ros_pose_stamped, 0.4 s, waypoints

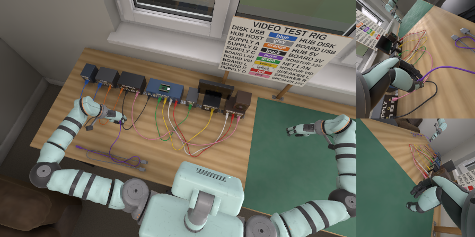R 597 -383 864, 6 0 -100, -1 100 0, 20, tips 13 23 104, 20 56 105, 6 56 106. L 438 439 864, 1 1 -100, -35 94 1, 5, tips 13 -29 105, 21 -46 105, 6 -47 105. Base. Camera 170 59 1792, 36 11 -93, 26 -96 -1
right_pose: {position: {x: 0.5969, y: -0.3834, z: 0.8636}, orientation: {x: -0.005, y: 0.999, z: -0.001, w: 0.032}}
right_gripper: {position: 0.0199}
right_thumb: {thumb_x: 0.0127, thumb_y: 0.0234, thumb_z: 0.1044}
right_index: {index_x: 0.0199, index_y: 0.0561, index_z: 0.1054}
right_middle: {middle_x: 0.0056, middle_y: 0.0557, middle_z: 0.1056}
left_pose: {position: {x: 0.4383, y: 0.4388, z: 0.8639}, orientation: {x: -0.180, y: 0.984, z: 0.004, w: 0.005}}
left_gripper: {position: 0.0047}
left_thumb: {thumb_x: 0.0126, thumb_y: -0.0292, thumb_z: 0.1046}
left_index: {index_x: 0.0208, index_y: -0.0455, index_z: 0.1051}
left_middle: {middle_x: 0.0055, middle_y: -0.0474, middle_z: 0.1055}
base: {forward: 0.0000, left: 0.0000, turn_left: 0.000}

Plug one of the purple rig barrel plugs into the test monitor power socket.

right_pose: {position: {x: 0.5970, y: -0.3837, z: 0.8634}, orientation: {x: -0.005, y: 0.999, z: -0.001, w: 0.032}}
right_gripper: {position: 0.0200}
right_thumb: {thumb_x: 0.0126, thumb_y: 0.0227, thumb_z: 0.1043}
right_index: {index_x: 0.0198, index_y: 0.0563, index_z: 0.1053}
right_middle: {middle_x: 0.0056, middle_y: 0.0564, middle_z: 0.1054}
left_pose: {position: {x: 0.4771, y: 0.3354, z: 0.8739}, orientation: {x: -0.123, y: 0.992, z: -0.001, w: 0.005}}
left_gripper: {position: 0.0000}
left_thumb: {thumb_x: 0.0148, thumb_y: -0.0497, thumb_z: 0.0963}
left_index: {index_x: 0.0179, index_y: -0.0373, index_z: 0.1021}
left_middle: {middle_x: 0.0046, middle_y: -0.0376, middle_z: 0.1004}
base: {forward: 0.0000, left: -0.0009, turn_left: 0.000}
